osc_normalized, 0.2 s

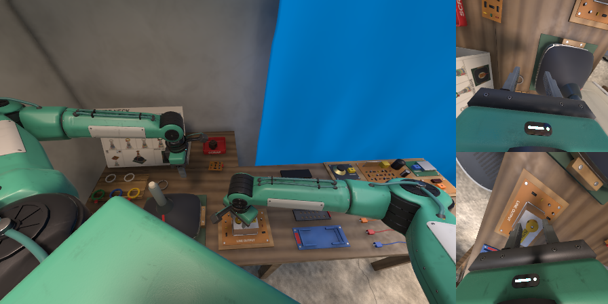R 365 119 99, 0 -1 -100, 28 96 -1, 44. L 414 382 188, 0 1 -100, -86 -51 -1, 52. Base. Camera 126 40 727, 61 31 -73, 46 -89 0

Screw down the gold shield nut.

[0.001, -0.010, 0.147, 0.000, 0.000, 0.000, 0.20, 0.000, 0.000, 0.000, 0.000, 0.000, 0.000, 0.06, 0.000, 0.000, 0.000]
